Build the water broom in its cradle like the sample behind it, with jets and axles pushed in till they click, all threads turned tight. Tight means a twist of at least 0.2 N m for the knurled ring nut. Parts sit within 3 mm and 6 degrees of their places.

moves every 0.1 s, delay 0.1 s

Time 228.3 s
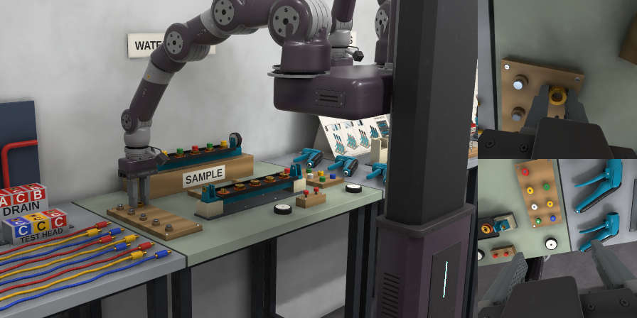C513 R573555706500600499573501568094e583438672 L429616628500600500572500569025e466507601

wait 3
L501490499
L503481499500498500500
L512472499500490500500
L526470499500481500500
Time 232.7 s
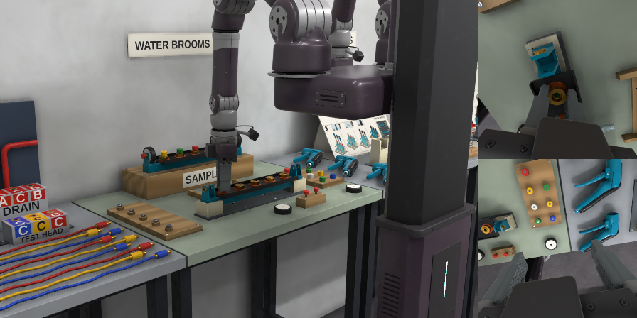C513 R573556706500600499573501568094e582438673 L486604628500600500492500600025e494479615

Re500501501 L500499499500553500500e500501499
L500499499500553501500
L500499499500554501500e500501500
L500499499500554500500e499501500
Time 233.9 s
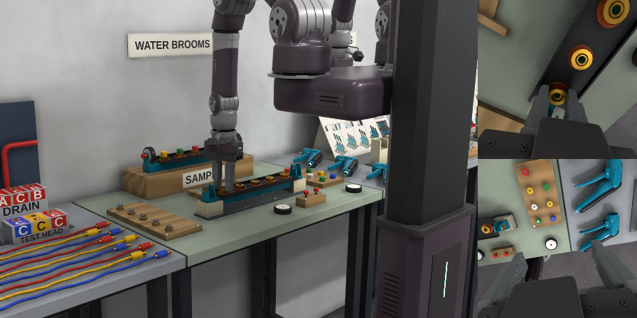C513 R573556706500600499573501568094e583438672 L486604628500600500578500438025e494479614

L500499499500554501500
L500499499500554501500
Re499501502 L500499499500553501500e501501500
L501499499500553501500
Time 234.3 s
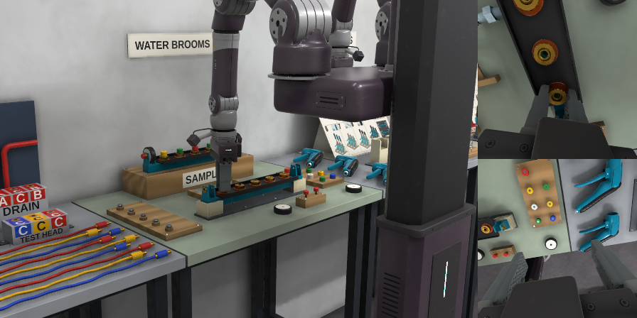C513 R573556706500600499573501568094e583438672 L486604628500600500512500401025e494480614

Re499500502 L501499499500553501500e501501499
L501499499500553500500
Re499500502 L500499499500550500500e500501499
L500499499500532500500
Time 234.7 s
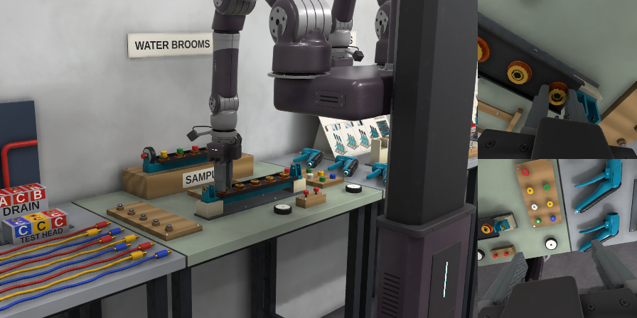C513 R573555706500600499573501568094e582438673 L486604628500600500441500419025e494480614

L500499499500509500510
L500499499500480500508
L500499499500457500500
L500500499500446500500
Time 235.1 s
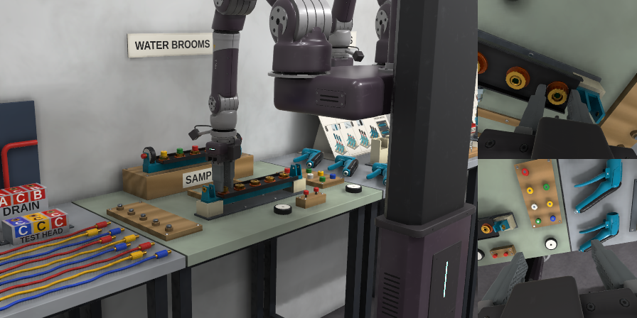C513 R573556706500600499573501568094e582438673 L486604628500600500458500409033e494480614

L500499499501444499500
L500499499501444499500
Re500499500 L500499499500443499500e500500500
L501500498500444499500
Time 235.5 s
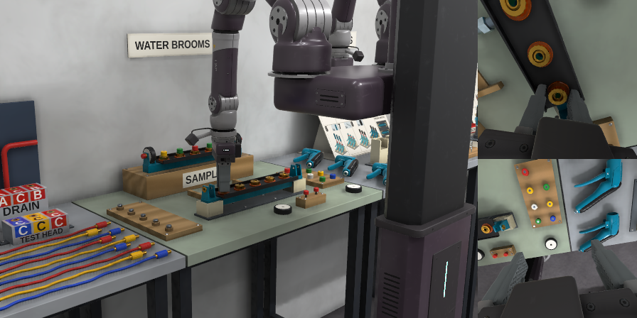C513 R573555706500600499573501568094e582437673 L486604628500600500537500407033e494480614

L500499499500443500500e501500500
L500499499500444500500
L500499499500443500500
L500499498501444499500
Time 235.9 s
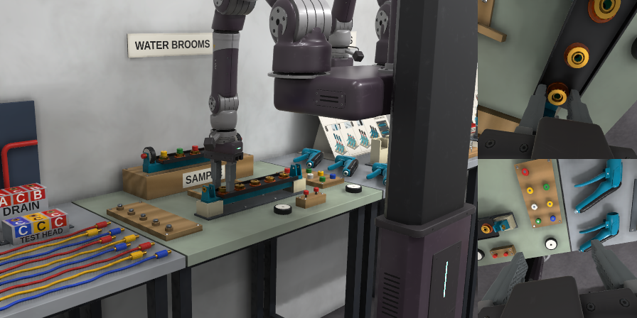C513 R573556706500600499573501568094e582438673 L486604628500600500593500464033e494479614

L500499499501443499500
L500499499500443499500e499499502
L501499499500444499500e501501500
L500499499500444500500e500501500
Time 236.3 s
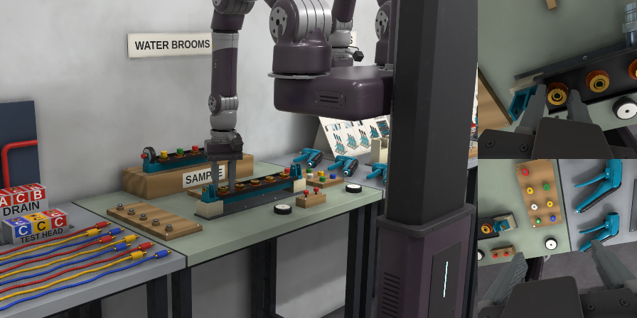C513 R573556706500600499573501568094e583438672 L486604628500600500590499543033e493479615

L500499499500444500500
Re499500502 L500499499500444500500e500501500
L500500499500444500500
L500499499501443500500
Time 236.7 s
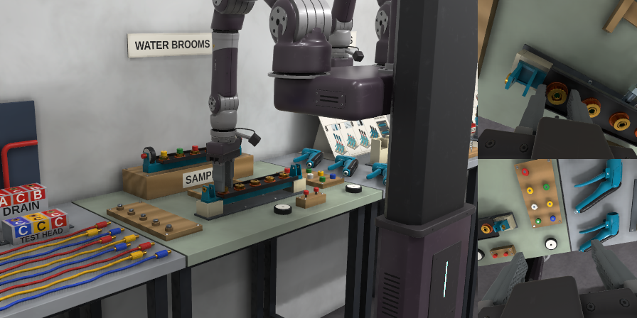C513 R573556706500600499573501568094e582438673 L486604628500600500531500595033e493479615

L501499498501443499500e499500501
L500499499500444500500e500500500
L500499499500444499500e500501501
L500499500500444500500e501500501
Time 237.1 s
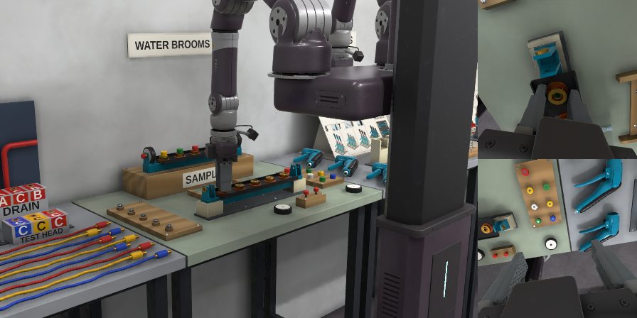C513 R573555706500600499573501568094e582438673 L486604628500600500451500587033e493479616

L500499499500444500500e501501500
L500500499500444500500
L500499499500444500500e499500502
L500499499500444500500e500500501
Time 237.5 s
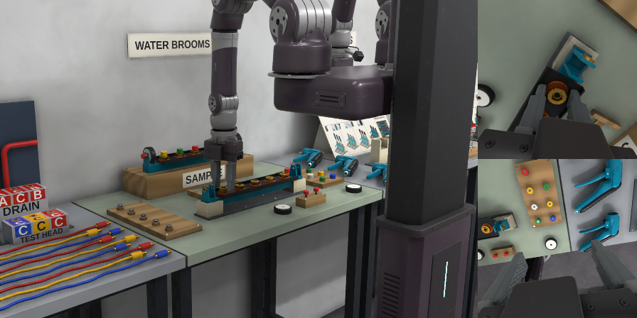C513 R573556706500600499573501568094e582438673 L486604628501600500403500524033e492479616

L500499499500447500500e500500500
L500499499500466500500e500500500
hold
hold
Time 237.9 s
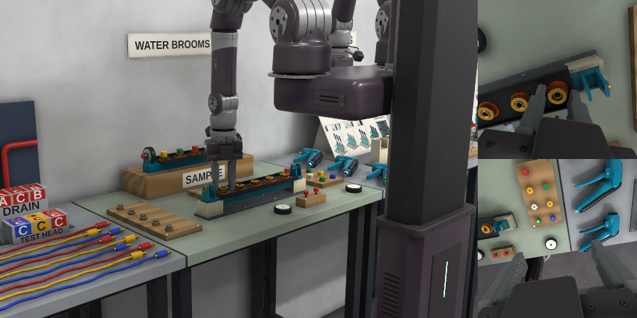C513 R573556706500600499573501568094e582438673 L486604628501600500404501474033e492479616

L500499499500500501483
Le501501499
Le501501498
Le501501497
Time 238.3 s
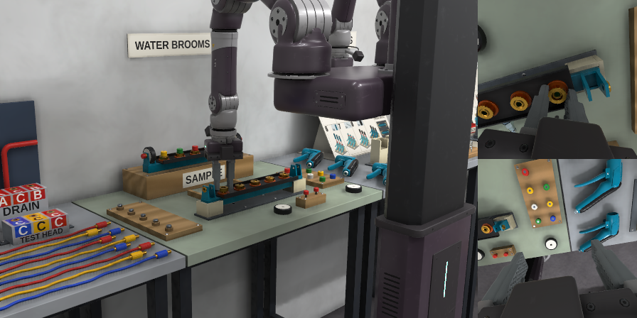C513 R573556706500600499573501568094e582438673 L486604628500600501404500474026e492479617

Le501501497
Le501501497
Le501501497
Le501501497
Re500501501 L500500498500500500500e502501497
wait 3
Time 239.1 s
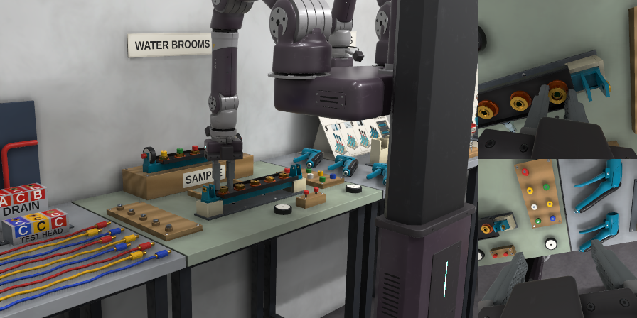C513 R573556706500600499573501568094e582438673 L486604628500600501404500474026e493479616

L501500498500523500500
L501500498500546501500
L500500498500555501500
Re500500501 L500500498499556500500e500501499
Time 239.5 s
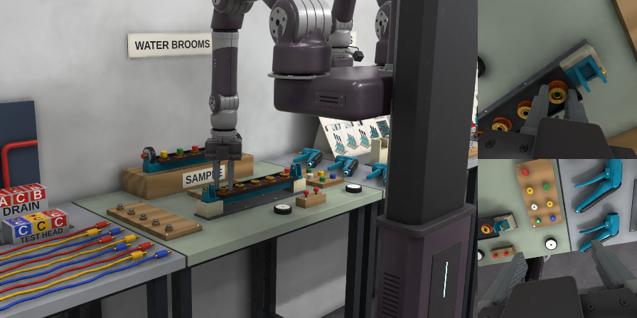C513 R573556706500600499573501568094e582438673 L486604628499600501403499525026e493479617

L500500499499556500500e500502498
L500500499500556500500e500502498
L500500499500557500500e499501498
Re500501500 L499500499500557500500e501502496
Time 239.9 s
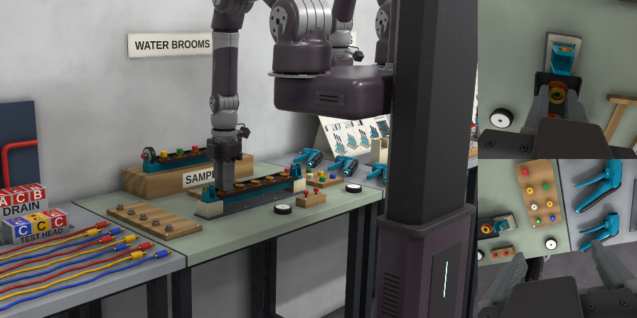C513 R573556706500600499573501568094e582438673 L486604628499600500452500588026e493479616

L499500499500556500500e500500497
L499500499501556500500e500501499
L499500499501556500500e499501499
L499500499500556500500e499501499
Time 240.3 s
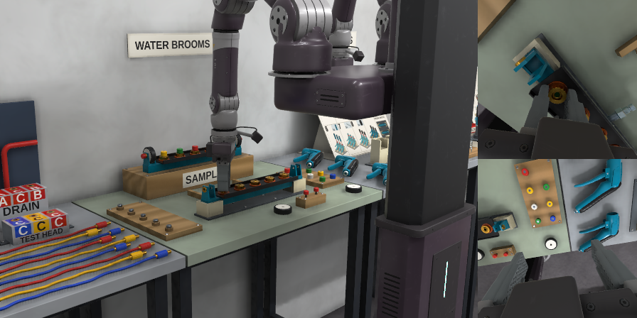C513 R573556706500600499573501568094e582437673 L486604627500600500531500595026e493479616

L499500500500556500500e500501499
L499500500500556500500e500501498
L499500500500556501500
Re500500501 L499500500500557501500e501501498
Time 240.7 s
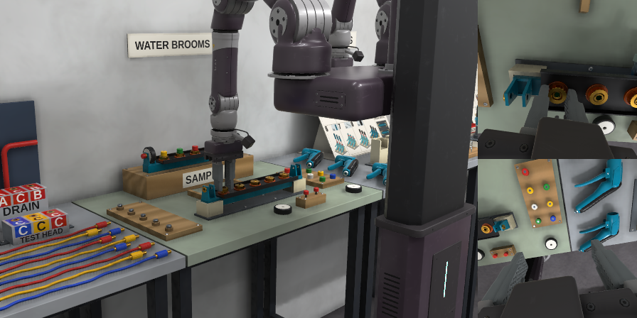C513 R573556706500600499573501568094e582438673 L486604627500600500590500543026e493479616

L500500500500557500500e500501498
L500500500500556500500e501501498
L500500500500556500500e500501499
L500500500500557501500e500501499
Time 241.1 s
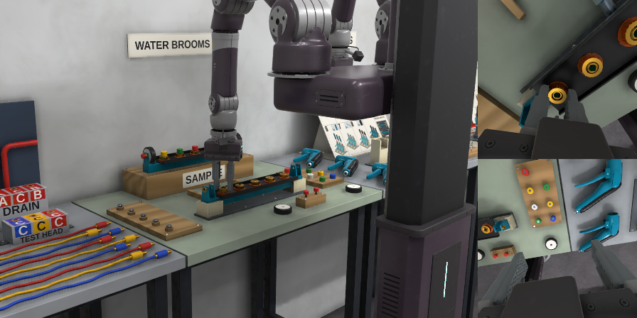C513 R573556706500600499573501568094e582438673 L486604627500600500593500463026e493479615

L501500500500556501500e501501499
Re500501501 L501500500500556500500e501501498
L501500500500557500500
L501499500501557500500e500500500
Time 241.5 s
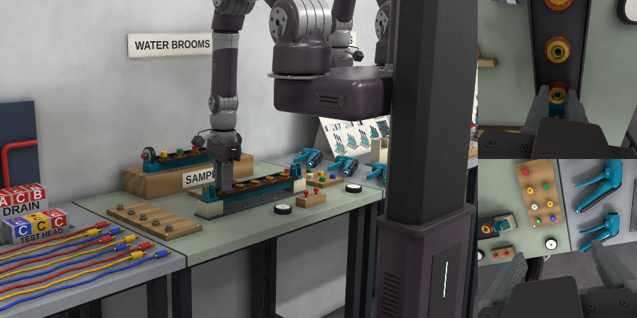C513 R573555706500600499573501568094e582437673 L486604627500600500537500407026e493479615

L501499500500557500500
Re500501501 L501499499500557501500e501501498
L501499499500556501500e500501499
L501499499500552500500e499501500
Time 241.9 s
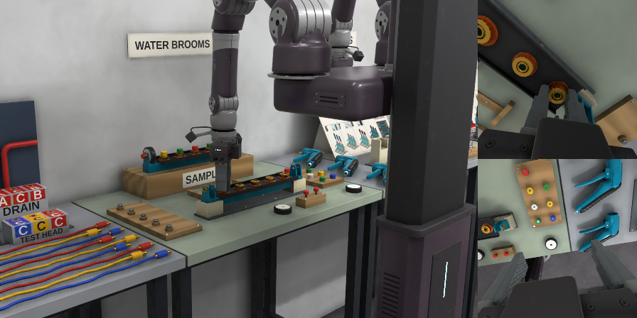C513 R573555706500600499573501568094e582437673 L486604628499600500457500410026e494480615

L501499499500534500500
L501499499500510500510
L501499499500480499508
L501499499500456499500
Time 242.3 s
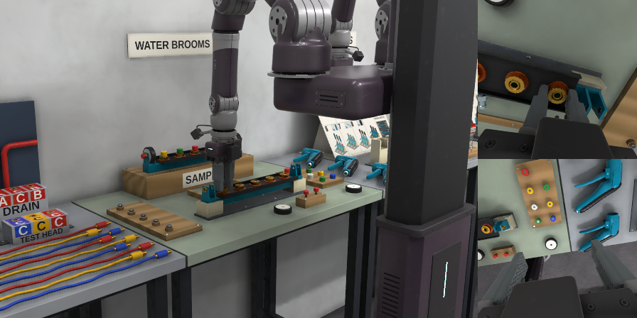C513 R573555706500600499573501568094e582437673 L486604628500600500441500419033e494479615

L500499499501445500500e499500500
L500500499501444500500
Re500501501 L500500499500444499500e501501499
L500499499500443499500
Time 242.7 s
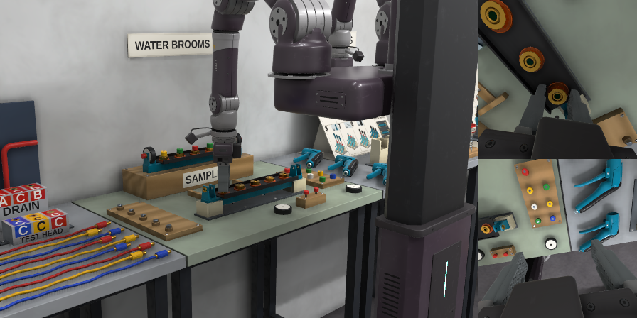C513 R573555706500600499573501568094e582437673 L486605628500600501518501402034e493479615

L499499499500443500500e499500501
L500500498500444500500e499501501
L500499499500444500500e500501500
L500499499500444500500
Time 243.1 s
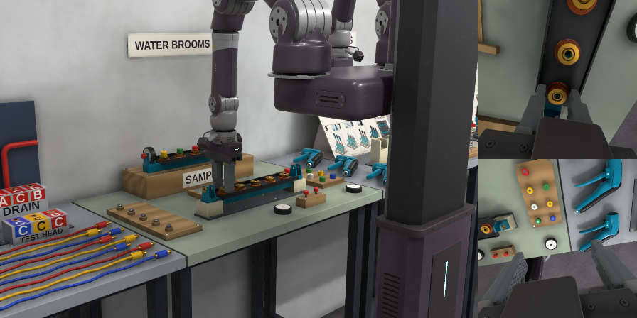C513 R573555706500600499573501568094e582437673 L486604628500600500584500445034e493479615

Re500501501 L500499499500443500500e500500500
L500499499500443499500
L500499499500444499500e499501501
L500499499500444500500e500500501
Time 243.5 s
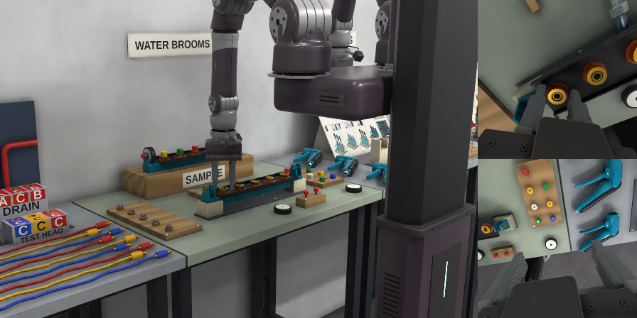C513 R573555706500600499573501568094e582437673 L486604628501600500597499524034e493479616

L500500499500444500500e501502501
L500500499500443500500e501501500
L500499499500444500500
L500499499500444500500e499499502
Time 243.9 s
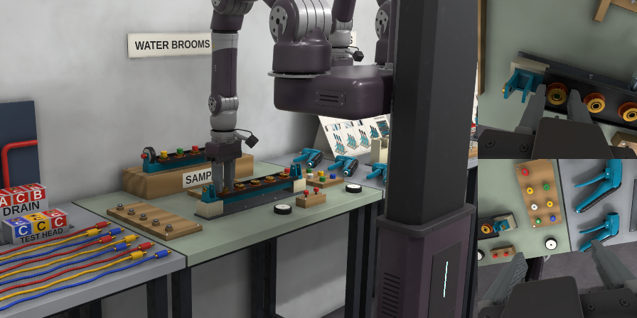C513 R573556706500600499573501568094e582437673 L486604628500600500549500587034e492479616

L500499499500444500500e500501500
L500499499500443500500e501501499
L500499499500444500500e501500500
L500500499500443500500e501501500
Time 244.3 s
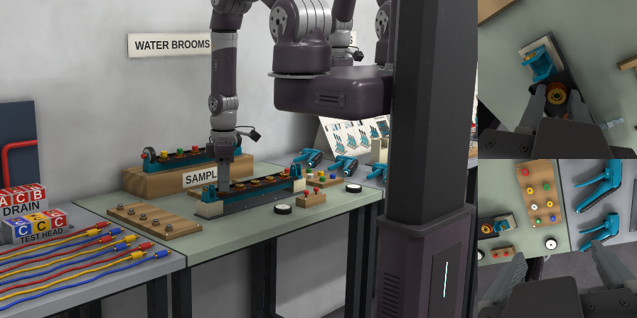C513 R573555706500600499573501568094e582437673 L486604628500600501469500595034e492479617

L500499499500444500500
L500499499500444500500
L500500499500444500500
L499500498500444500500
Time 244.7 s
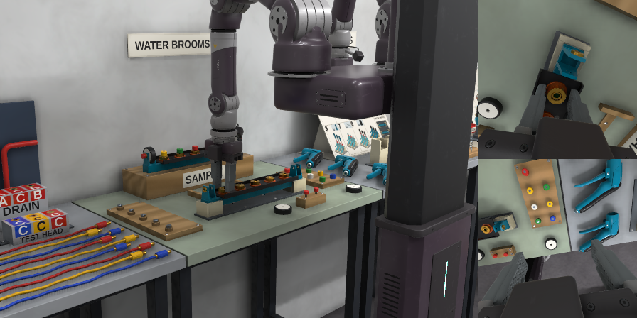C513 R573556706500600499573501568094e582437673 L486605628500600500409500542034e491479619

L499499498501444500500
L500499497501448500500
L500499498500467500500
L500499498500488500500
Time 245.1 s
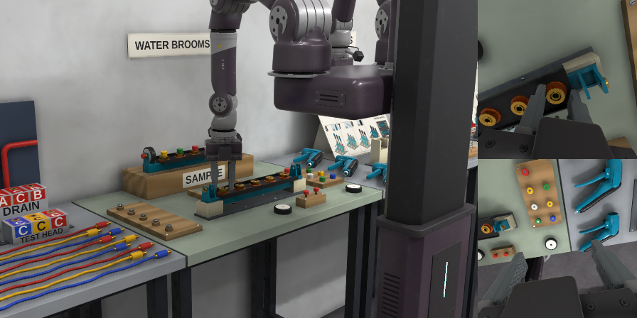C513 R573555706500600499573501568094e582437673 L486604628500600501403501475034e491479619

hold
L500500499500501500482
hold
hold
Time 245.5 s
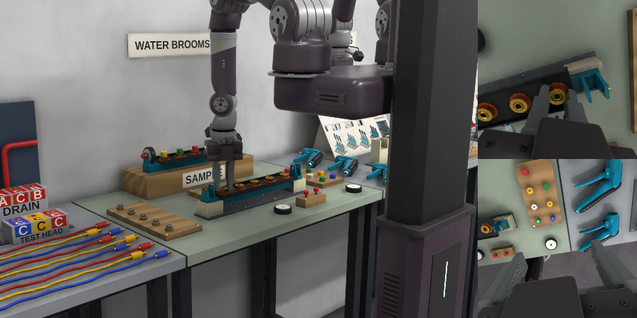C513 R573556706500600499573501568094e582437673 L486604628501600501404501474024e491479619

hold
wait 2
L500499499500523501500
L500499500500545501500
L500500500500556500500
